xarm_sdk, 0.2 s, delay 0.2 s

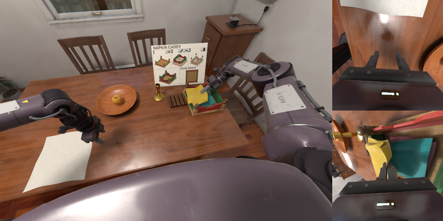R 600 -377 95, 0 64 -77, 0 -77 -64, 3. L 400 269 110, 0 0 -100, 100 0 0, 51. Base. Head -12 56. Camera 126 -15 667, 54 -12 -83, -21 -98 0
right.set_servo_cartesian([600.3, -377.1, 95.3, -140.1, -0.1, -0.2])
right.set_gripper_position(21)
left.set_servo_cartesian([399.8, 269.5, 109.5, 179.9, 0.1, 90.0])
left.set_gripper_position(394)
base.move(0.0, 0.0, 0.0)
head.move(-11.9, 55.9)

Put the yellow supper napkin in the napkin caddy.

right.set_servo_cartesian([600.1, -400.5, 79.0, -143.4, -0.2, -0.5])
right.set_gripper_position(0)
left.set_servo_cartesian([399.8, 269.7, 109.4, 179.9, 0.2, 90.0])
base.move(0.0, 0.1, 0.0)
